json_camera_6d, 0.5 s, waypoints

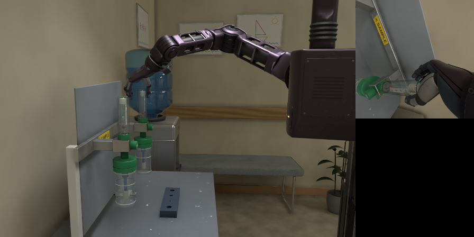R -140 -81 1082, -7 83 56, -99 3 -16, 43, tips 8 9 104, 17 64 105, 4 64 105, -10 64 102, -23 66 92. Base. Camera 519, 0 -99 -16
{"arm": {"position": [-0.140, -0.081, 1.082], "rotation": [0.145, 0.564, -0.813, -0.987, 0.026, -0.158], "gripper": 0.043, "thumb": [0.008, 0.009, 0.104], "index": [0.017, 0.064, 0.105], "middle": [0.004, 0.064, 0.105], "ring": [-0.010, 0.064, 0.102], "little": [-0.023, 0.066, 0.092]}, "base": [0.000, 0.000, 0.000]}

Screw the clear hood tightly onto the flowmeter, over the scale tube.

{"arm": {"position": [-0.109, -0.077, 1.052], "rotation": [0.144, 0.566, -0.811, -0.987, 0.026, -0.157], "gripper": 0.035, "thumb": [0.014, 0.016, 0.105], "index": [0.018, 0.064, 0.105], "middle": [0.004, 0.064, 0.105], "ring": [-0.010, 0.063, 0.102], "little": [-0.024, 0.066, 0.092]}, "base": [0.000, 0.000, 0.002]}
